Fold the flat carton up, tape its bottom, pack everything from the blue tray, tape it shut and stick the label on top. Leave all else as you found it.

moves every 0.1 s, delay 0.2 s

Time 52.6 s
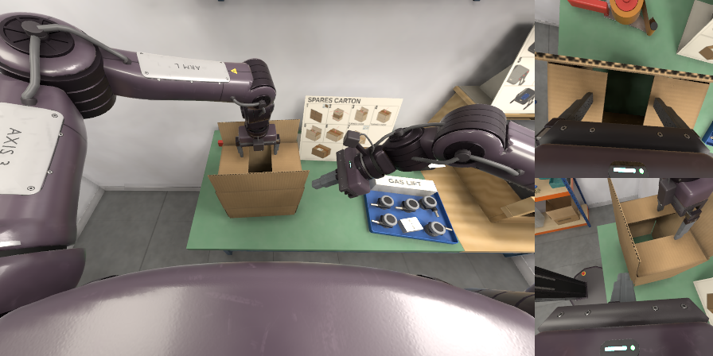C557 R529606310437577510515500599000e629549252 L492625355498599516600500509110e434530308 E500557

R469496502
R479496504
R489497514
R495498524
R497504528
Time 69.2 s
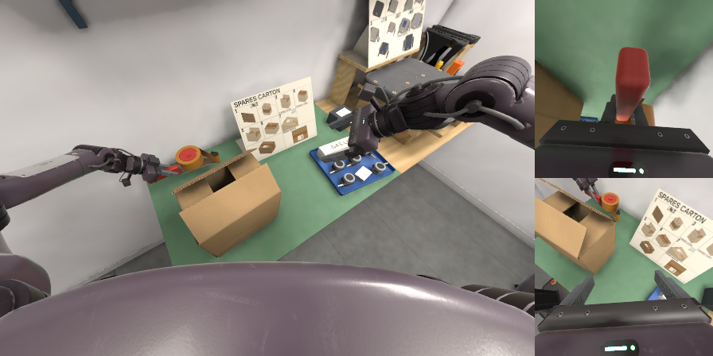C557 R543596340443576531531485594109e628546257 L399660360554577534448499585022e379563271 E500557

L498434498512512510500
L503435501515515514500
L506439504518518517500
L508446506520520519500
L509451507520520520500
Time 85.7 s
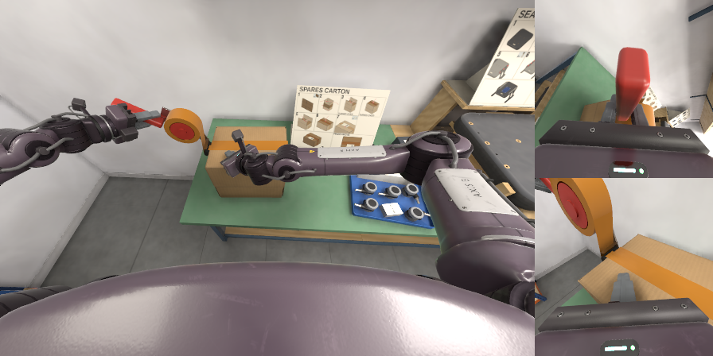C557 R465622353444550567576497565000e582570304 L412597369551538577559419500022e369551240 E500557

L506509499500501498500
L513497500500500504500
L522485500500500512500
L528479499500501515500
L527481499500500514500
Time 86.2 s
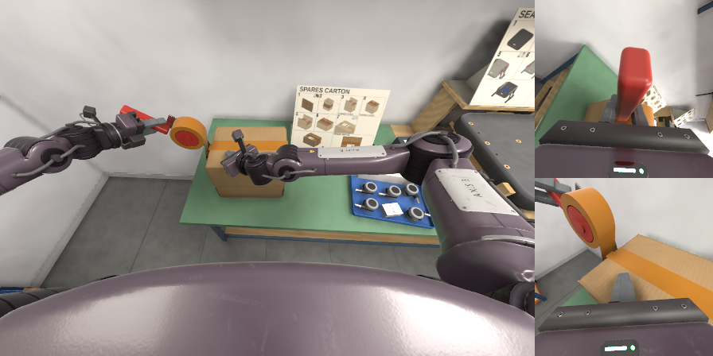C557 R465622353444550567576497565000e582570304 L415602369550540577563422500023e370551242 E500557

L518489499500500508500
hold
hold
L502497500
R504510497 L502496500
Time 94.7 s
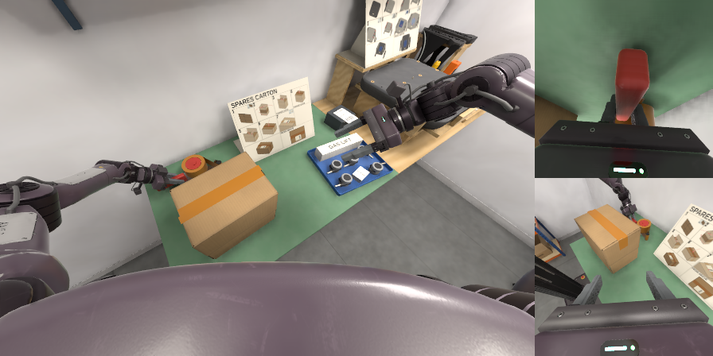C557 R551595336423564500500500600080e627546261 L400680361555576534447500585022e388577279 E500557

hold
hold
hold
hold
hold
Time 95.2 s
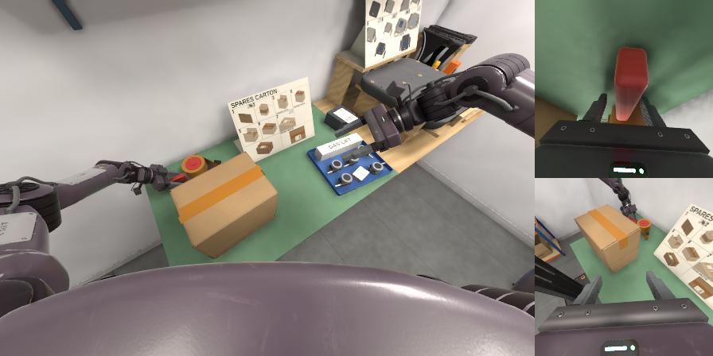C557 R551595336423564500500500600080e627546261 L399680361555576534447500585060e388577279 E500557

L495486496
L489471492
L483456489e478467485
L483446487499500500500
L486439488499501500500
L493437488500503499520
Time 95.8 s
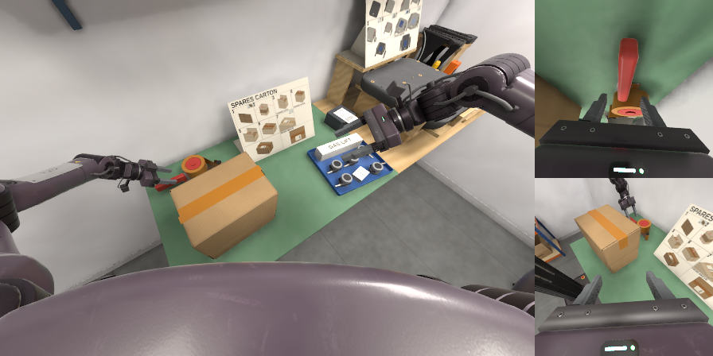C557 R551595336423564500500500600080e627546260 L394666357554577535446500584060e381567273 E500557

R501500499 L508439483500507498500
L523443476500511497500
L535447471501515495500
L541451468501517494500
L542453467501518494500
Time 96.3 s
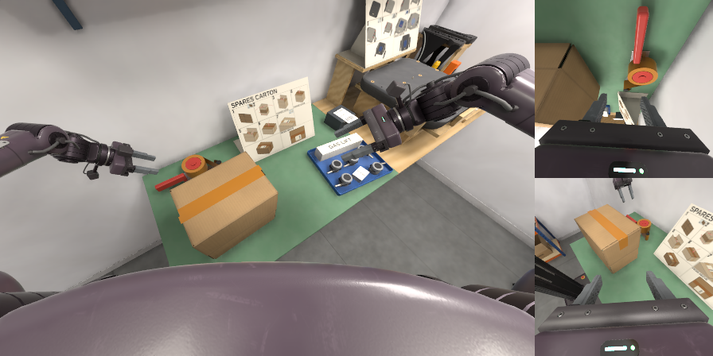C557 R551595336423564500500500600080e627546261 L397634348560575528457501590067e372552258 E500557

L542454468501518494500
L541455469501517494500
L537458470501516495500
L529467476501513496500
L521477483501510497500
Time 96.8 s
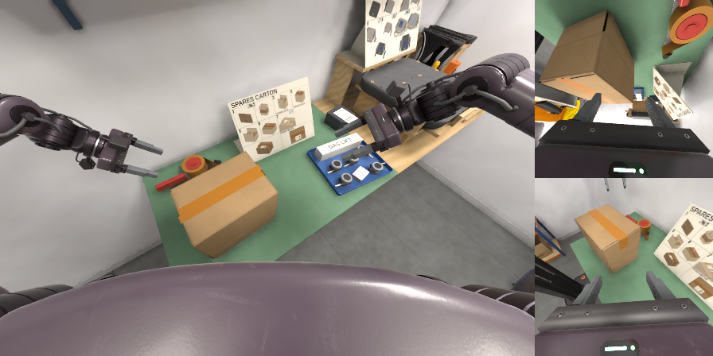C557 R551595336423564500500500600080e627546261 L419609331573567509487501599080e370549249 E500557

L512487491
L504495497
hold
hold
R499499499501502499460 L492509505499497500480
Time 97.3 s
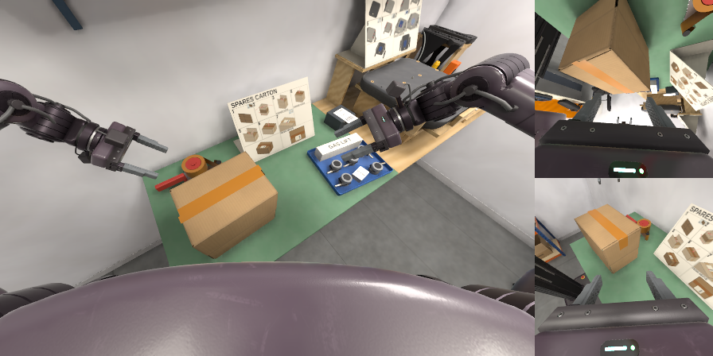C557 R551595336423564500500500600080e627546261 L427600325576565501499500600080e369548248 E500557

R498499500502504498460 L483519513499493502500
R496500501502504497460 L475529520499489503500
R496500501502505497500 L468537526499486504500
R495500502503507496460 L463542529499484505500e503500512
R495500502503508495460 L462543530499483505500
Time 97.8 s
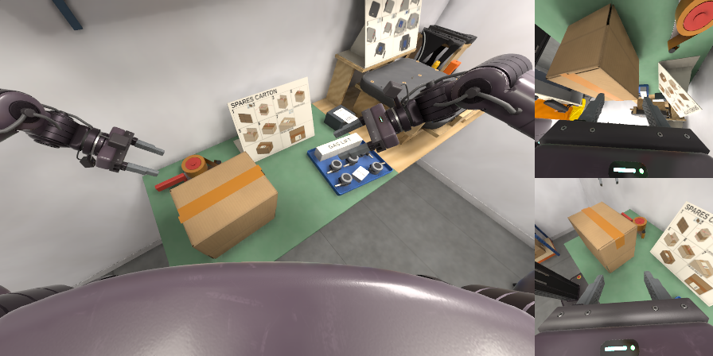C557 R549595337426567506505497600064e627546260 L418611333573567509487502599062e370549250 E500557

R495499502503509495460 L462542530499483505500
R495499503504509495460 L463546528499484505500
R495500502504508495500 L469549526500485505500
R495500502503508496500 L476553523500487504500
R496499501502507496500 L485554518500491503500
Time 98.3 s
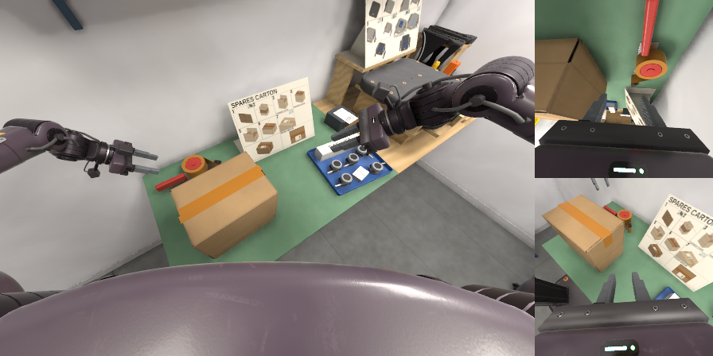C557 R546596339434572521521490597021e628547257 L398636349562574527458502591060e372551258 E500557

R497499501502505497500 L493552512500494503500
R498499501502504498500 L499542506
R499500499501503498500 L502530502
L503514501
L502503499
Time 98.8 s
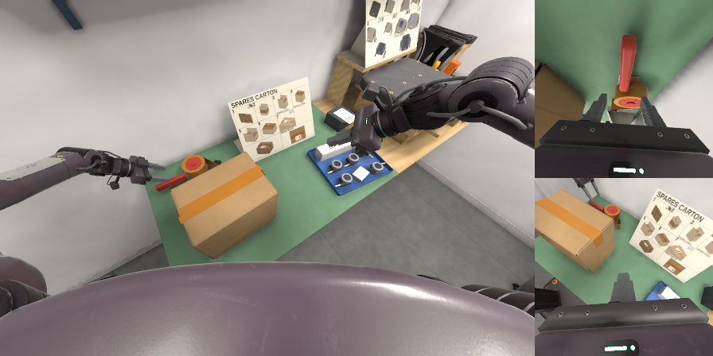C557 R544596340442575531530485594000e628546256 L392663356555576533447501585060e378563270 E500557

hold
hold
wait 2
L501499500
R501500500
L500498500
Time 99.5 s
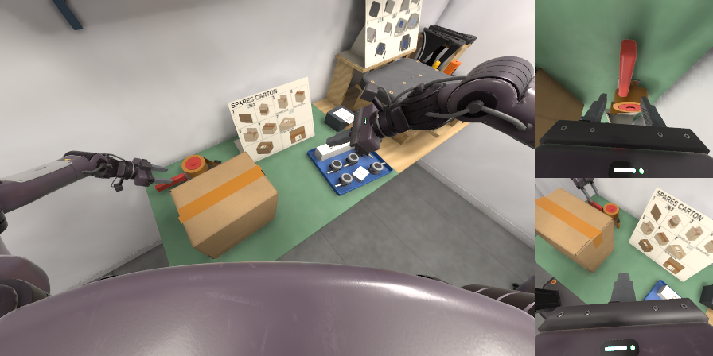C557 R544596340443576531531485594000e628546257 L393665357555576534447500585060e380565271 E500557

hold
L501499499
hold
L504505500
L509516504
L513524506
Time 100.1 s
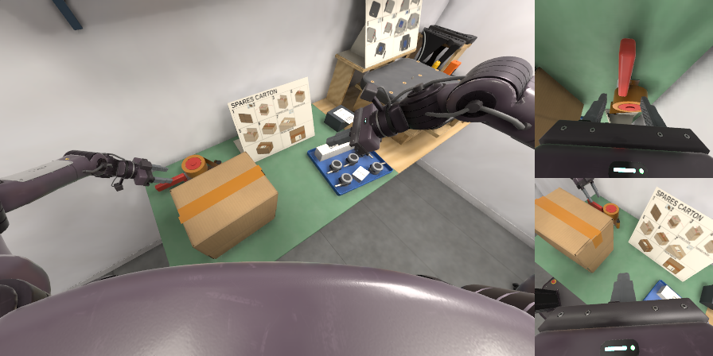C557 R544596340443576531531485594000e628546257 L393665357555576534447500585060e380565272 E500557

L514525506
L511522505500499501500
R500499498 L509519504
L506513501
L503505499
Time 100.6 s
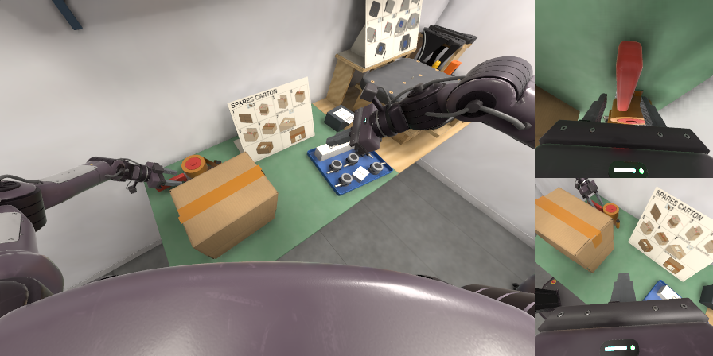C557 R544596340443576531531485594000e628546257 L398677360555577534447500585060e386574277 E500557

L500500499
hold
L501499499500500500460
L501499499500500500460
L500499499500500500460
hold
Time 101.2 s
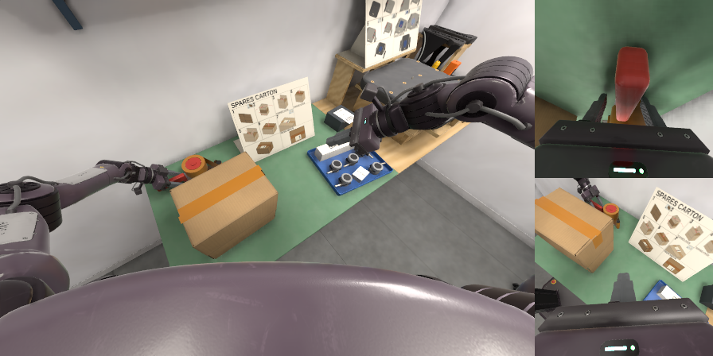C557 R544596340443576531531485594000e628546257 L400681361554577534447500585060e388577279 E500557

L501499498500500500460
L501498498500500500463
hold
hold
hold
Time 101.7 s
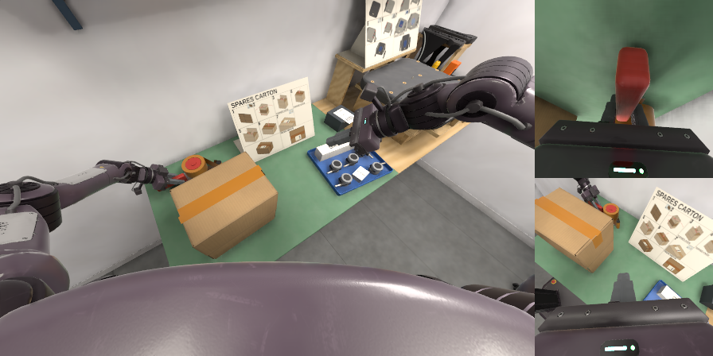C557 R544596340443576531531485594000e628546257 L400681361554577534447500585022e388577279 E500557

hold
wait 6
L500486499
L499474498e487480496
L498465498e485475492
L497460496
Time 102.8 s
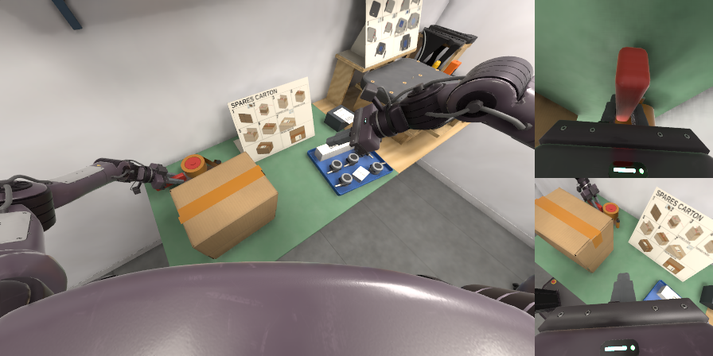C557 R544596340443576531531485594000e628546256 L399677361554578533446500584022e387575278 E500557

L492451494
L489445492
L488439492503502500500
L491437493505504502500
L497436497509509507500
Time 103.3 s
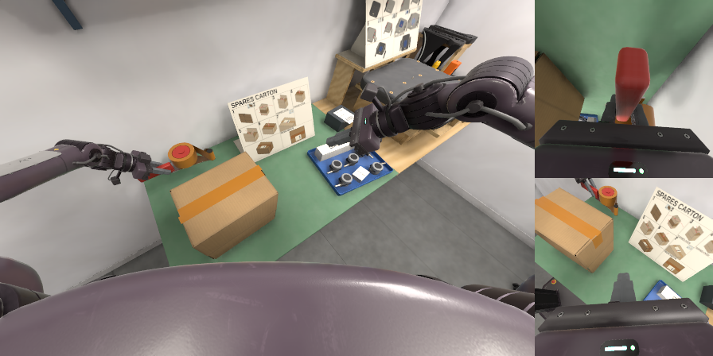C557 R544596340443576531531485594000e628546257 L395653358553578534447500585022e378559269 E500557

L503437501514514512500
L508443505517517516500
L511449507519519518500
L512453508519520518500
L511455508519520518500
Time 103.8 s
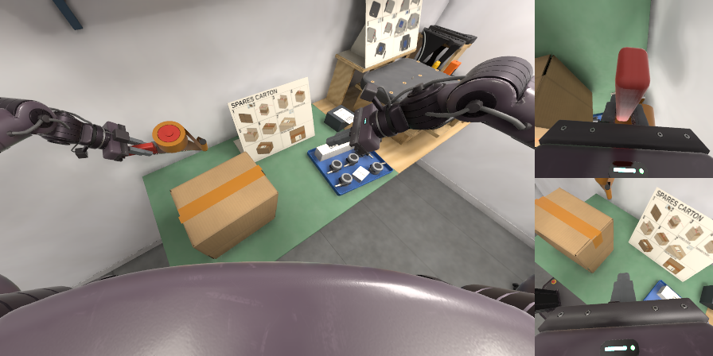C557 R544596340443576531531485594000e628546257 L395622358544581539472471591022e372548257 E500557

L510456507519520518500e498493491
L511456506520520518500e499493491
L511457506520519518500
L511457506519519518500
L511456507518519518500
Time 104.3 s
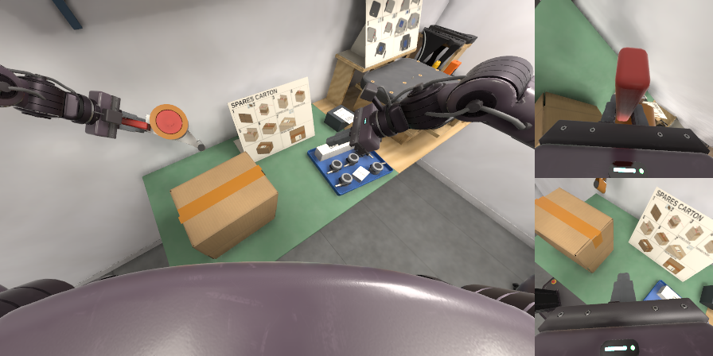C557 R544596340443576531531485594000e628546257 L400598362531578553524439576022e370545251 E500557

L512456507518519518500
L513455507519520518500
L513453507519520518500
L513453506518518517500
L513456505516517515500
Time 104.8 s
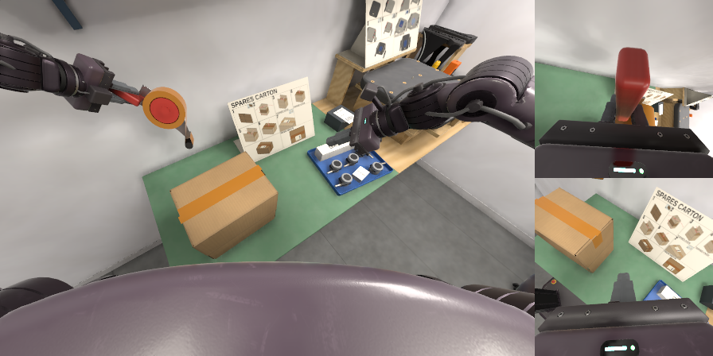C557 R544596340443576531531485594000e628546257 L406574367527568568570438534022e370544248 E500557

L511463504513514511500
L508473503509509508500
L504485501505505504500
hold
hold
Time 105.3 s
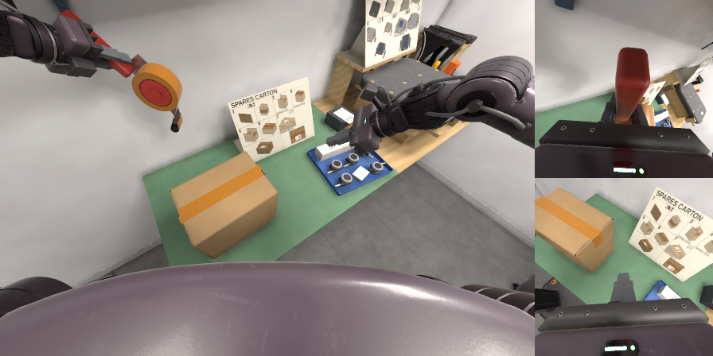C557 R544596340443576531531485594000e628546257 L412556370530558576589453500022e370541250 E500557

hold
hold
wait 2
L502499498
hold
hold
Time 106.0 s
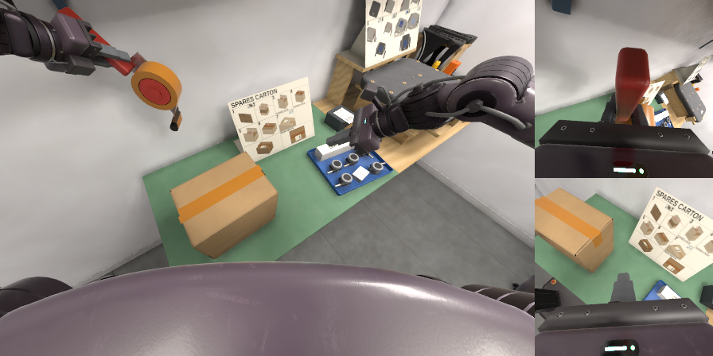C557 R544596340443576531531485594000e628546257 L412555370531557576588453500022e370541249 E500557

hold
L501498498500500498500 B499498503
B496492512
B492483525
L503496496501500500500 B487475538
B484468549
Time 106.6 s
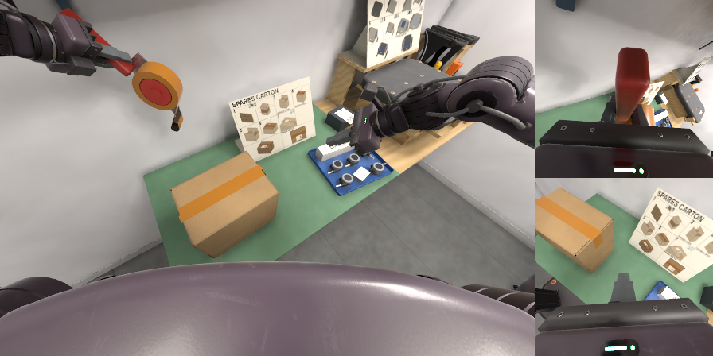C557 R544596340443576531531485594000e629546256 L412556370531557576588452500022e371541249 E500557

B481461558
B479456565
B478453570
B478451573
B478450574
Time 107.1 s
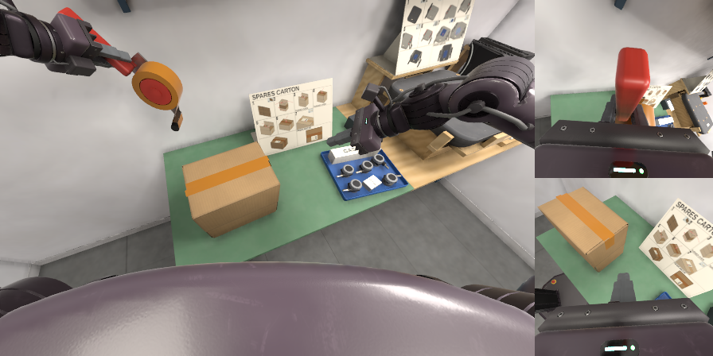C557 R544595340443576531531484594000e629546257 L412555370531557576588453499022e371541249 E500557

B478452572
B479455567
B482460560
B484466551
B487473540
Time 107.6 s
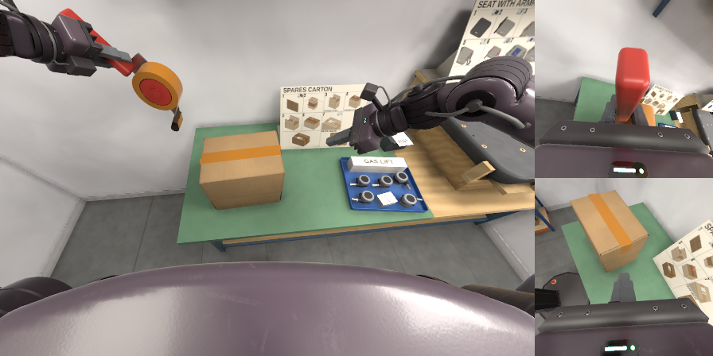C557 R544596340443576531531485594000e628546258 L412556370531557576588453499022e370541250 E500557

B491481528
B495490516
hold
hold
hold
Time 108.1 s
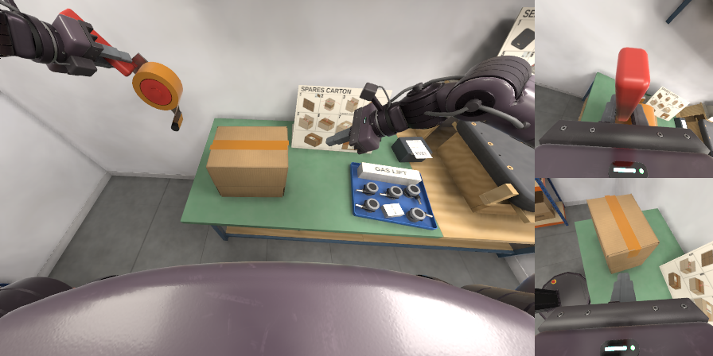C557 R544596341442576531531485594000e627546258 L412555371531557576588453499022e369541250 E500557

hold
hold
hold
hold
hold
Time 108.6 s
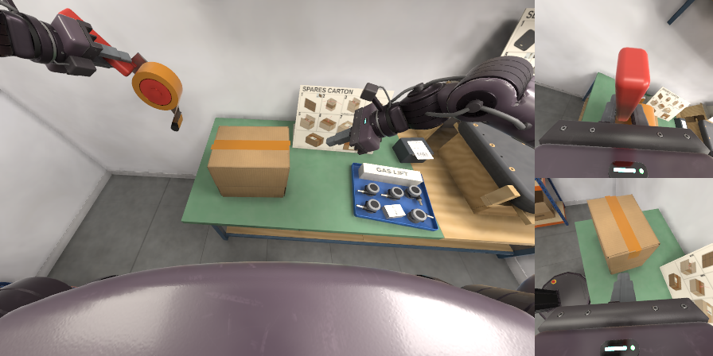C557 R544596340443576531531485594000e628546257 L412556370531557576588453499022e371541249 E500557

hold
R486501501501503502500
R469504503501506504500
R454506506501509505500
R443507508502511507500
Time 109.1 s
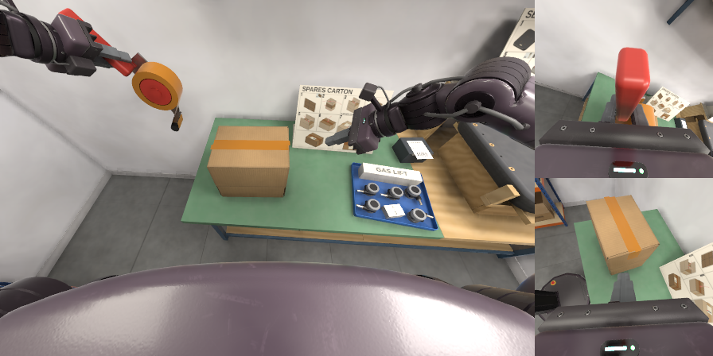C557 R541596341442575533533485593000e628546258 L412556370531557576588453500022e370541249 E500557

R436508509503512508500e477503544
R434508509503513509500
R434507509503513509500
R435508509503513509500
R436508509503513508500e449514547
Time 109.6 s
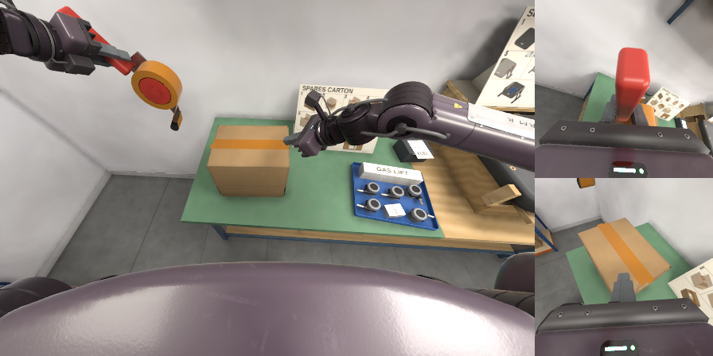C557 R510600346441566547553488584000e618547278 L412555370531557576588453500022e371541249 E500557

R437509508503513508500e444515542
R442518507502512508500e445521533
R452529506502510507500e450526522
R472532504502506504500e467522511
R491531501e484516503
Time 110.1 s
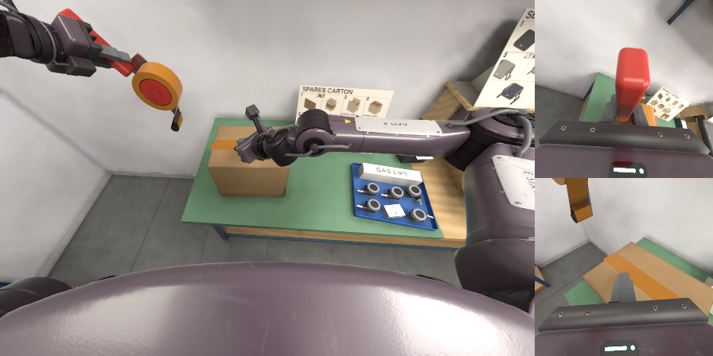C557 R475608351445555563573495568000e590557302 L412556370531557576588453500022e371541249 E500557

R500523499e493511500
R502515498e495507500
R502510499e496502501
R501507500
R501509499
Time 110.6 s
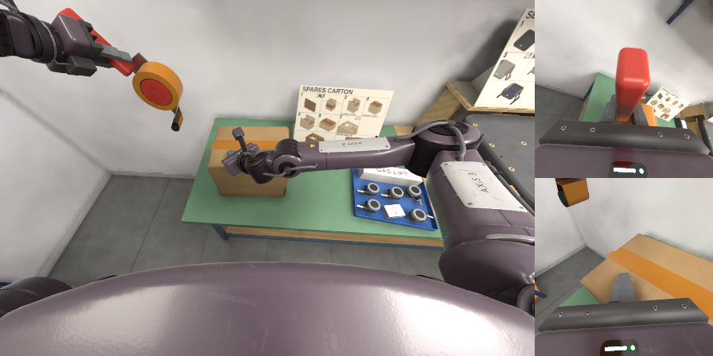C557 R467622352447552566577496564000e581565305 L412556370531557576588453499022e371541249 E500557

R502511498499500499500
hold
R504512499
hold
hold
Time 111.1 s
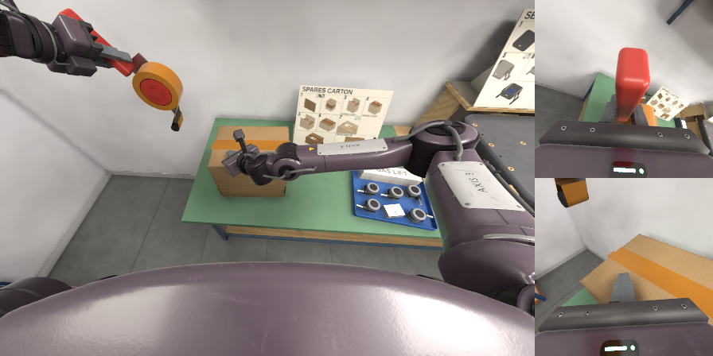C557 R466622353446550568577497564000e581565306 L412556370531557576588453499022e371541250 E500557

L515498502500500500500
L531498505500500502500
R504512498 L547499508500500503500
L558499510500501503500
L563498511500501504500e518476536
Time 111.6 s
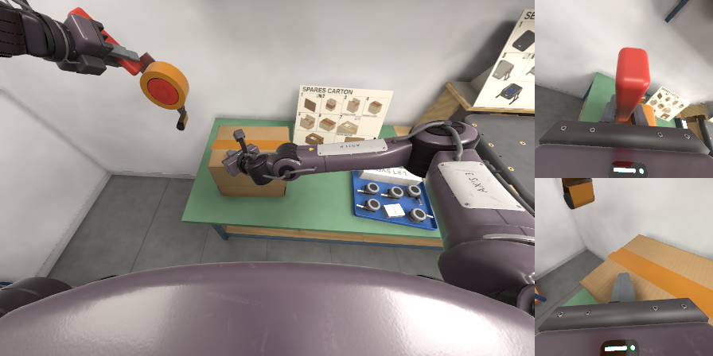C557 R466622354446550568577497564000e581565306 L419556372530557576589454500022e372539254 E500557

L564499511500501505500e524473539
L564499509500501505500
L564499508500500504500
L565499506501500505500
L565500503500501506500e547476537
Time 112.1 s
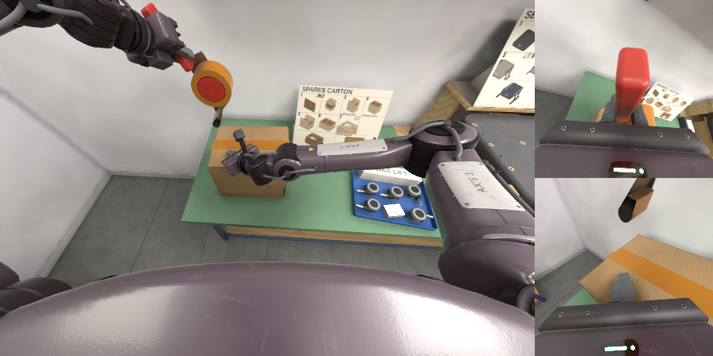C557 R466622353446550568577497564000e580565305 L452556378525560576593463499022e383527273 E500557

L565500500500501506500e553476533
L564499498500500506500e558480530
L564501497500500507500e563484526
L565500498501500507500e568487521
L564500498501500506500e570490514
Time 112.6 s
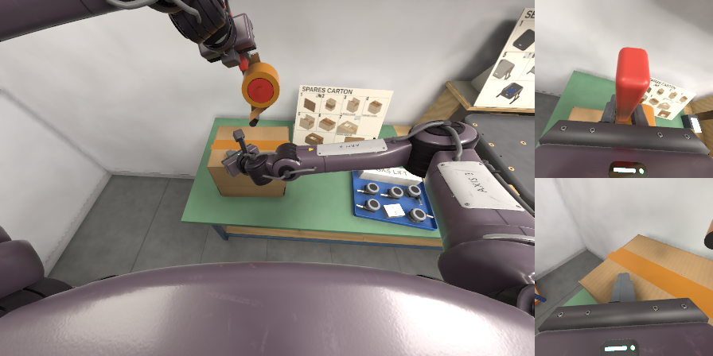C557 R466622353446550568577497564000e580565305 L487557380517562576597475498022e410514292 E500557

L564501497500501506500
L563503496500501507500
L560509495500500507500
L547526490500500505500
L531543485501500503500
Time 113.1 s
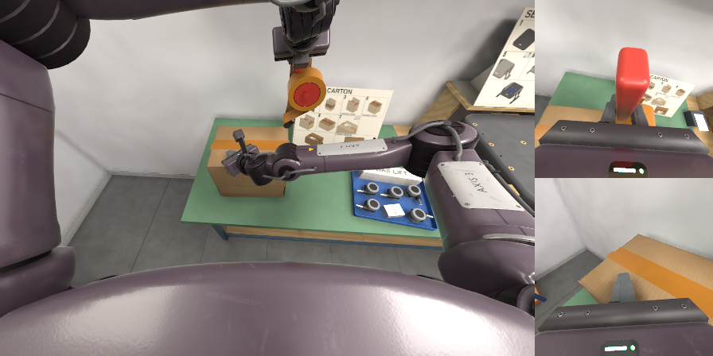C557 R466622353446550568577497564000e580565305 L523559379508564576599490498022e449510299 E500557

L510552483
L495553482500501500500
L490543485499501500500
L492529489e501508504
L497514494e504504501
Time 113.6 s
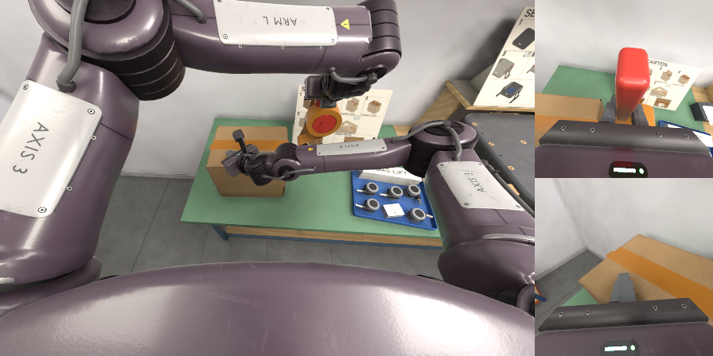C557 R465622353446550568577497564000e579565305 L537582371504563577600496498022e464520301 E500557

L500503497
hold
hold
hold
hold
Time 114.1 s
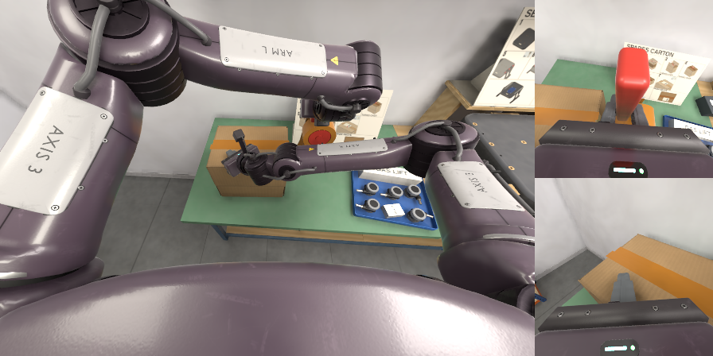C557 R466622353446550568577497564000e579565305 L536590368504564576600496498022e464522302 E500557

L498499500500500500500
L497499500
L497499500
L497498500
hold
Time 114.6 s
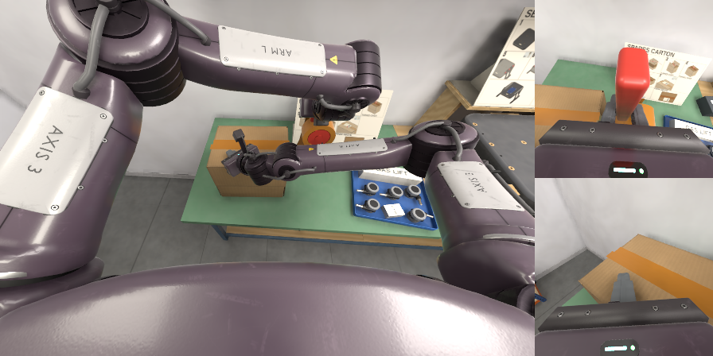C557 R466622353446550568577497564000e579565305 L536590369504564576600496498022e464522302 E500557

hold
L483498499
L470498500
L476498500
L490497499
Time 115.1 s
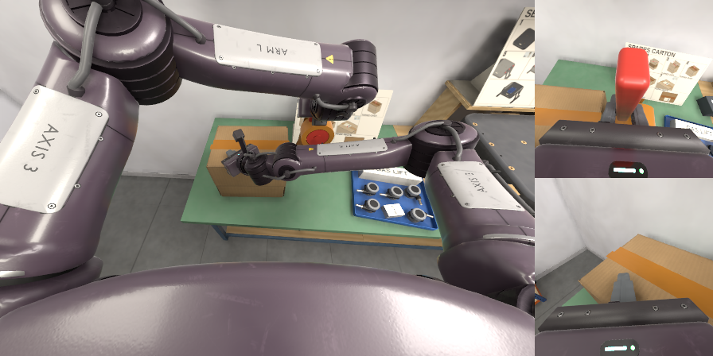C557 R465622353446550568577497564000e579565305 L533590369504564576600497498022e461521303 E500557

L496492500
L498485500
L497481499
L495480499
L494481500501499501500
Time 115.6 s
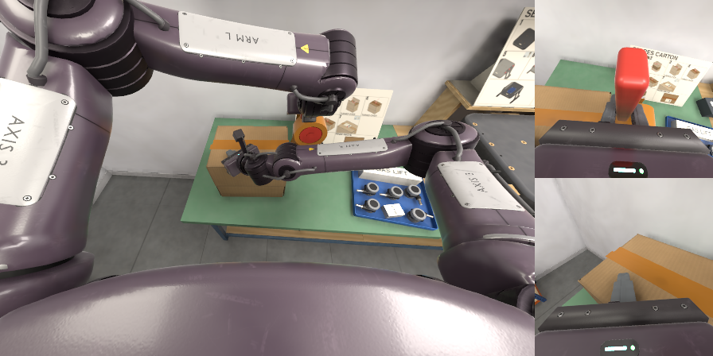C557 R465622353446550568577497564000e579565305 L528586369506564576600494498022e455519303 E500557

L493483500501499500500
L493486500500500500500
L494490500500500500500
L493494500500500498500
L490495500500500497500
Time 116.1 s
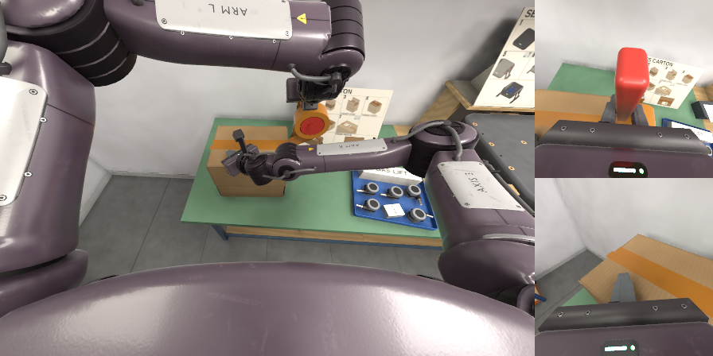C557 R465622353446550568577497564000e579565305 L526577369507564577600492498022e452515302 E500557

L486496500500500496500
L479498499500500495500
L465500500500499491500e455503500
L452503501500499487500e436508495
L442506501499500484500e421516487
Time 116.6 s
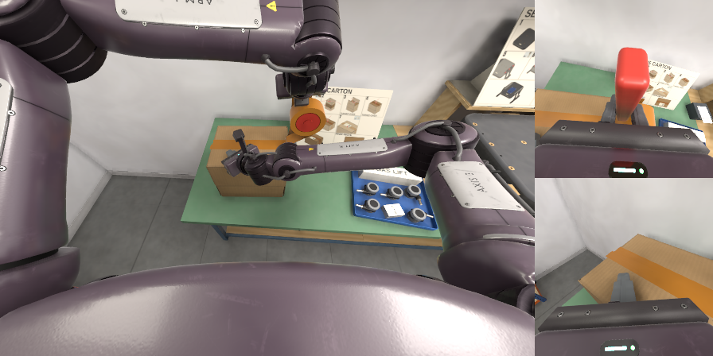C557 R465622353446550568577497564000e579565305 L521575369512563576599485497022e442515302 E500557

L435508501499500483500e415523476
L431510501499500483500
L431512501499500484500
L429514501499500484500
L428515501500500484500
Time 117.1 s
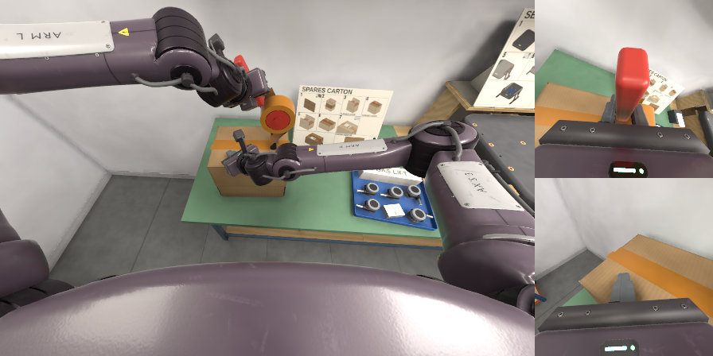C557 R466623353446550568577497564000e580565305 L490577370530557576589455498022e399525291 E500557

L429517501500500485500
L432517502500500486500
L435517502499499488500
L438516502499499490500
L445514502500500492500
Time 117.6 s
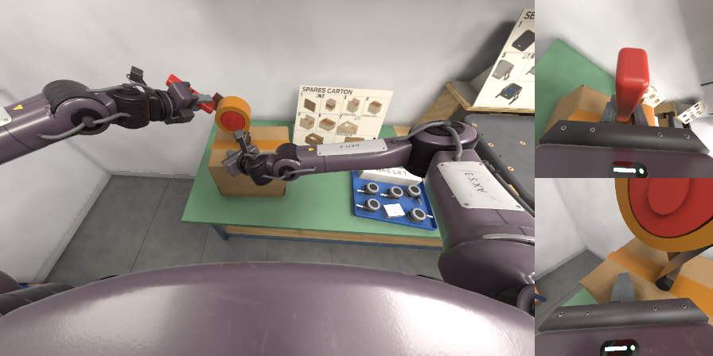C557 R466622353446550568577497564000e581565306 L452584371549544576569427498022e372546258 E500557

L454511501500500495500
L473506501
L492503501
L501502501
hold
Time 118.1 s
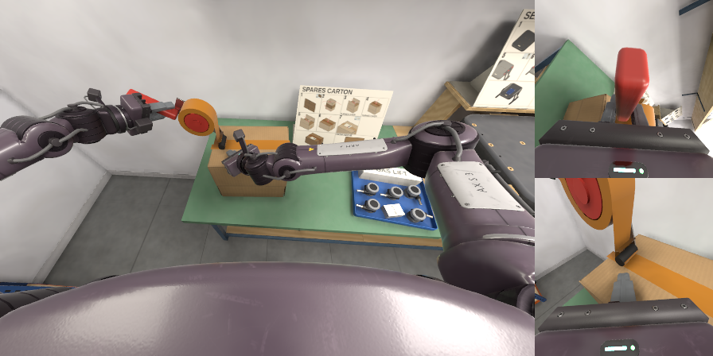C557 R466623354446550568577497564000e581565306 L425590371556535575555417498022e370551245 E500557

L500503500500499502500
L490507500500499498500
L480510499499499495500
L475510499499499495500
L477508500500499496500
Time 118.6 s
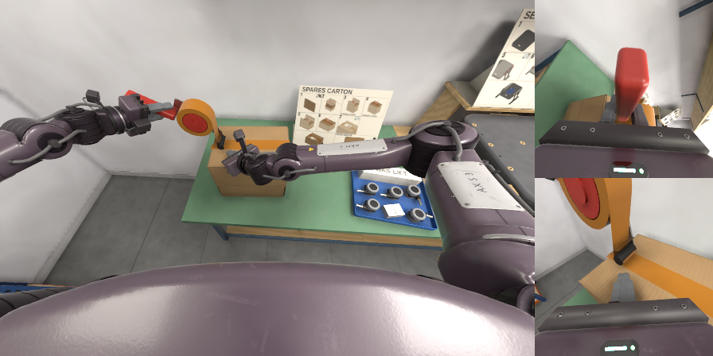C557 R466623354446550568577497564000e580565306 L423591371556533576553415498022e369551245 E500557

L484506500
L492503500
L497502501
L497503501
L497504500
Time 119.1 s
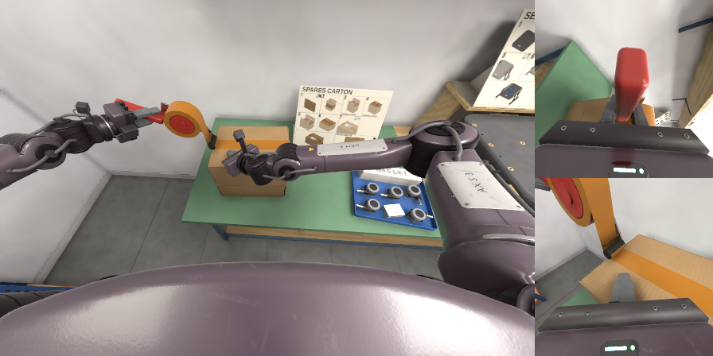C557 R466623354446550568577497564000e581565306 L413594371558529576545411499022e369552243 E500557

L498505500
L500506500
L503507499
hold
hold
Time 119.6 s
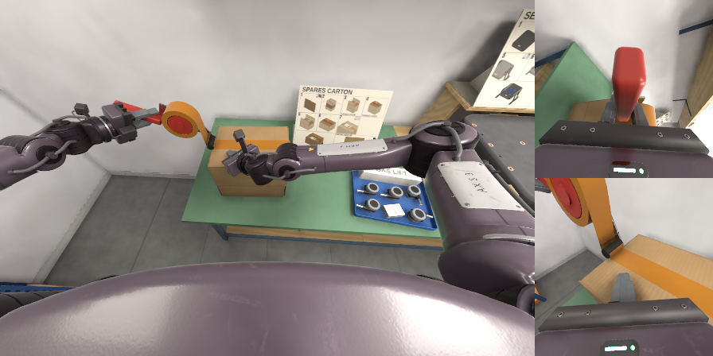C557 R466623354446550568577497564000e581565306 L411596371558528577545411499023e369552244 E500557

L506504500
hold
hold
L503502499
L501500499
